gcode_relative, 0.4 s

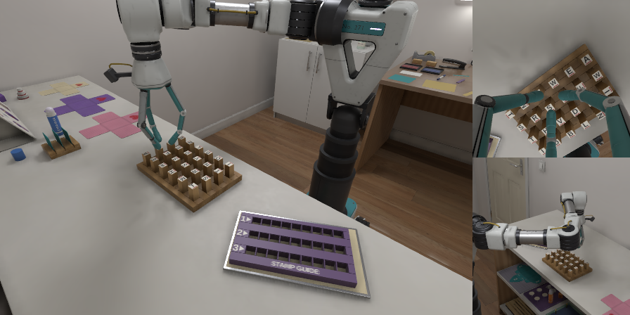R 599 -284 133, 0 1 -100, -95 -31 -1, 27, tips 0 -20 200, 17 10 200, -17 10 200. Base. Camera 950 220 477, -66 -51 -56, -61 79 0

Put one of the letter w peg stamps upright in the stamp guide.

G91 G1 X0.3 Y-0.8 Z-6.7 A0.0 B-0.1 C2.7 S26.6
